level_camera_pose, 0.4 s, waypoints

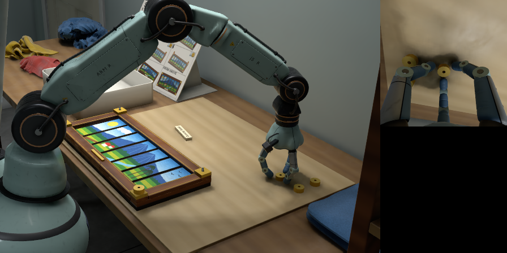R 253 736 1264, 0 100 0, -38 0 93, 38, tips 0 -28 147, 23 13 146, -23 13 147. Base. Camera 1561, 1 43 90, 100 -2 0
R563684566500600500462500593038t500500500i500500500m500500500 B500500500

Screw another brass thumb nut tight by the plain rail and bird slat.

R563684566500600500462500593029t500505500i496498500m504498500
